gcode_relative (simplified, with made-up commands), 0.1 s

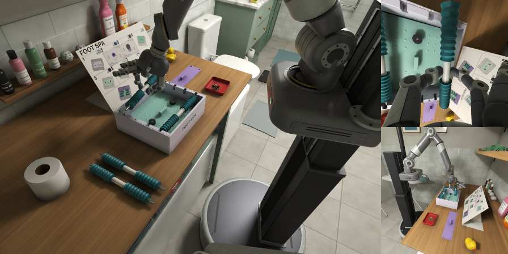R 614 -74 173, 33 -4 -94, 93 -15 34, 12, tips 0 -14 175, 30 125 157, 0 21 177, -30 129 153. Base. Camera 317 683 731, 10 -71 -69, -98 -19 6

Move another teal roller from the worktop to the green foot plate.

G91 G1 X1.8 Y-8.6 Z-9.3 A0.1 B-0.6 C-3.5 S0.0
